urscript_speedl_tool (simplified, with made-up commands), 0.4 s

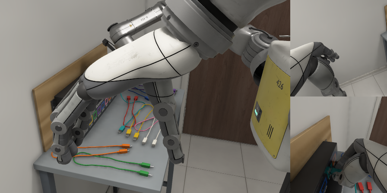R -148 440 1088, -54 82 18, 29 -2 96, 2, tips 16 37 133, 17 62 135, 7 49 67, -11 47 60. L -17 189 241, 0 100 0, 100 0 -9, 104, tips 9 10 133, 25 -112 135, 6 -113 135, -11 -113 131. Base. Camera 585, 2 46 89, 100 -4 0

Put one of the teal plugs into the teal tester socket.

right: speedl(in_tool([0.006, -0.002, 0.007, 0.00, 0.00, 0.00]), a=5)
right: rq_move(255)
right: set_thumb([-0.005, -0.001, -0.001])
right: set_index([0.000, 0.000, 0.000])
right: set_middle([0.000, 0.000, 0.000])
right: set_ring([0.000, 0.000, 0.000])
left: speedl(in_tool([0.000, 0.000, 0.000, 0.00, 0.00, 0.00]), a=5)
left: rq_move(0)
left: set_thumb([0.000, 0.000, 0.000])
left: set_index([0.000, 0.000, 0.000])
left: set_middle([0.000, 0.000, 0.000])
left: set_ring([0.000, 0.000, 0.000])
set_base([0.000, 0.000, 0.000])
